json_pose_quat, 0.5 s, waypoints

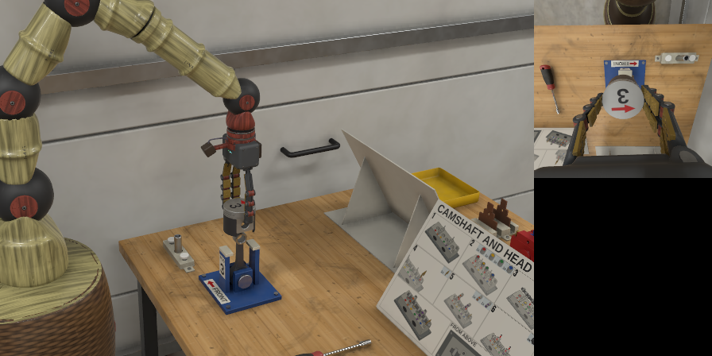R 510 -63 232, -1 -1 -100, -4 100 -1, 74. Base. Camera -174 -1505 1092, 42 80 -44, 89 -45 2
{"arm": {"position": [0.510, -0.063, 0.232], "rotation": [0.005, 0.020, -1.000, 0.004], "gripper": 0.074}, "base": [0.000, 0.000, 0.000]}

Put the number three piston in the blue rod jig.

{"arm": {"position": [0.512, -0.056, 0.232], "rotation": [0.004, 0.005, -1.000, -0.001], "gripper": 0.060}}
